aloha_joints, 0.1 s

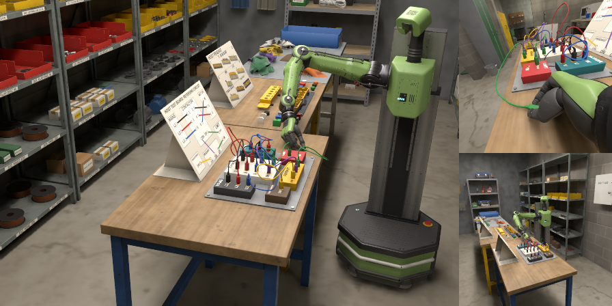R joints -33 107 99 14 146, 518 -366 814, 15 65 -75, 97 -23 0, 4, tips 17 34 125, 16 61 126, 6 45 62, -10 43 56. Torso joints 500. Base. Camera 2542 169 1676, -84 -36 -40, -40 92 1
[-0.577, 1.862, 1.733, 0.245, 2.554, 0.04, 0.017, 0.034, 0.125, 0.016, 0.061, 0.126, 0.006, 0.045, 0.062, -0.010, 0.043, 0.056, 0.500, 0.000, 0.000, 0.000]

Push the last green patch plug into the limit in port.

[-0.578, 1.862, 1.734, 0.245, 2.554, 0.11, 0.016, 0.028, 0.125, 0.015, 0.066, 0.126, 0.006, 0.045, 0.065, -0.010, 0.042, 0.058, 0.500, 0.000, 0.000, 0.000]
